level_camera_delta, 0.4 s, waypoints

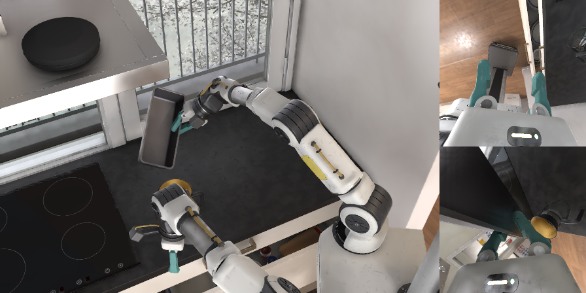R -138 1098 1112, -73 68 -10, 67 73 8, 3. L -113 1069 668, 0 100 0, 11 0 99, 72. Camera 1355, -1 73 69, 100 1 0

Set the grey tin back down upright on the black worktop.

R607508593465533480497 L501500500
